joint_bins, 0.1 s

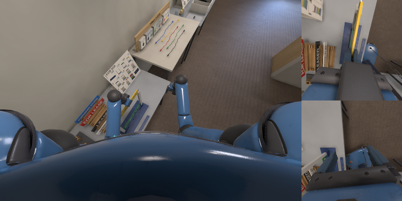R joints -2 7 104 1 -103 -157, 502 -198 314, 14 2 -99, -35 -93 -7, 94. L joints -6 -9 127 7 -101 -22, 413 155 347, 27 -15 -95, -50 -87 0, 9. Torso joints 845. Base. Camera 92 -2 1049, 43 -1 -90, -3 -100 0

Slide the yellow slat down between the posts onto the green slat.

128 128 128 128 128 128 255 128 127 126 128 131 127 1 128 128 128 128
